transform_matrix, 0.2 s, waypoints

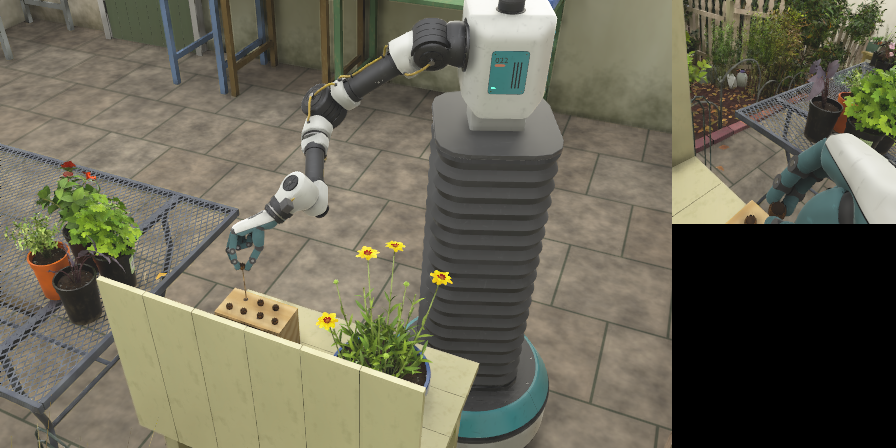R 371 -621 233, 47 -15 -87, 1 -99 17, 7, tips 16 34 124, 24 57 125, 7 55 125, -11 43 56, -22 41 51. Base. Camera 1596 -292 1269, -80 -7 -59, -7 100 -2
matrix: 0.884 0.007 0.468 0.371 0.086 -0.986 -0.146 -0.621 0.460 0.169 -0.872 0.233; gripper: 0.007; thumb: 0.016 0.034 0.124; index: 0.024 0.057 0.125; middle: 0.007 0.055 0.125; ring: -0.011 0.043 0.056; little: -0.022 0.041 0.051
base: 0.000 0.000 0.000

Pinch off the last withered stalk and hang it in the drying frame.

matrix: 0.884 0.007 0.467 0.371 0.085 -0.986 -0.145 -0.623 0.460 0.168 -0.872 0.221; gripper: 0.000; thumb: 0.016 0.050 0.119; index: 0.022 0.050 0.122; middle: 0.006 0.047 0.120; little: -0.021 0.041 0.051
